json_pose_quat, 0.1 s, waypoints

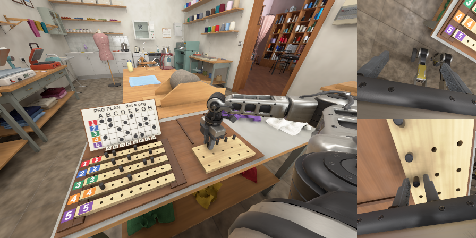R 350 -395 44, 0 0 -100, -97 26 0, 28. L 333 228 183, 0 0 -100, 0 -100 0, 110. Base. Head -36 33. Camera 112 -52 438, 68 -49 -55, -59 -81 0
{"right": {"position": [0.350, -0.395, 0.044], "rotation": [0.001, -0.608, 0.794, 0.001], "gripper": 0.028}, "left": {"position": [0.333, 0.228, 0.183], "rotation": [0.000, 1.000, 0.000, 0.000], "gripper": 0.110}, "base": [0.000, 0.000, 0.000], "head": [-0.628, 0.577]}

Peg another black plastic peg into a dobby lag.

{"right": {"position": [0.350, -0.395, 0.045], "rotation": [-0.002, -0.606, 0.795, 0.002], "gripper": 0.000}, "head": [-0.618, 0.580]}
